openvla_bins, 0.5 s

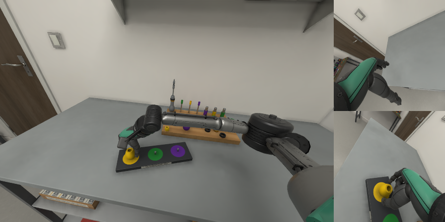R -150 164 458, -6 86 50, -87 -30 40, 32, tips 15 14 125, 15 79 125, 6 43 68, -10 42 59, -21 39 54. L -469 2 242, -5 86 51, 35 50 -80, 96, tips 15 12 123, 21 -106 124, 4 -106 125, -13 -107 122, -28 -104 102. Base. Head -20 23. Camera 437, 5 -86 -51

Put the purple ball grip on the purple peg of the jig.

157 99 152 128 132 130 87 128 128 128 128 128 128 128 128 131 128 128 132 128 128 130 128 128 128 128 128 128 255 128 128 128 128 128 128 128 128 128 128 128 128 128 128 128 128 128 128 128 128
